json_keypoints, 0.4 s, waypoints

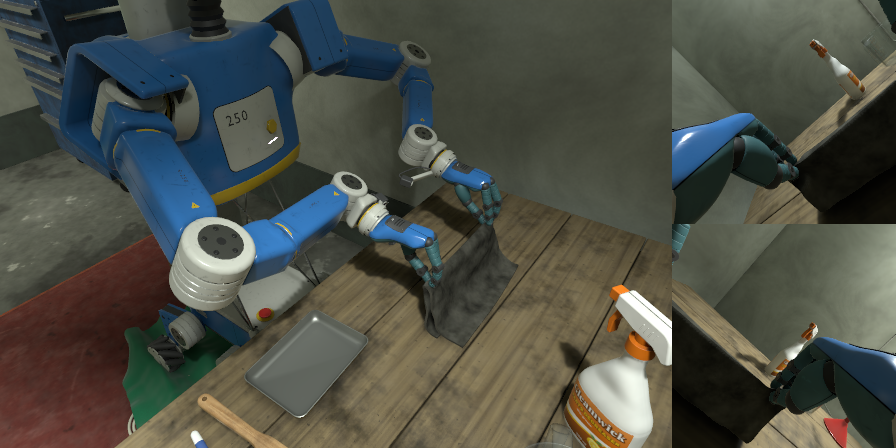R 549 11 119, 50 -1 -87, 87 -2 50, 0, tips 15 35 125, 22 50 125, 4 48 125. L 557 239 118, 51 -2 -86, -86 3 -51, 0, tips 15 -35 125, 22 -51 126, 4 -45 125. Base. Camera 809 -556 685, -53 62 -58, 79 61 -6
{"right": {"points": [489.4, 11.8, 223.3, 540.8, 11.1, 114.4, 558.1, 10.6, 124.5], "thumb": [14.6, 35.1, 124.5], "index": [22.0, 49.5, 125.5], "middle": [3.9, 48.2, 125.5]}, "left": {"points": [496.9, 241.0, 221.6, 548.9, 239.0, 113.1, 566.1, 238.5, 123.2], "thumb": [15.1, -35.4, 124.8], "index": [21.7, -50.7, 125.7], "middle": [3.7, -45.4, 124.8]}, "base": [0.0, 0.0, 0.000]}

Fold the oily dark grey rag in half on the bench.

{"right": {"points": [417.7, 15.0, 162.3, 468.9, 14.1, 53.4, 486.2, 13.6, 63.3], "thumb": [20.5, 77.4, 101.7], "index": [17.1, 21.3, 109.3], "middle": [4.9, 34.5, 117.1]}, "left": {"points": [425.2, 242.9, 160.5, 477.0, 241.0, 51.8, 494.2, 240.5, 61.8], "thumb": [20.6, -77.9, 101.8], "index": [17.6, -23.1, 110.4], "middle": [5.8, -33.3, 117.1]}, "base": [0.0, 0.1, 0.000]}
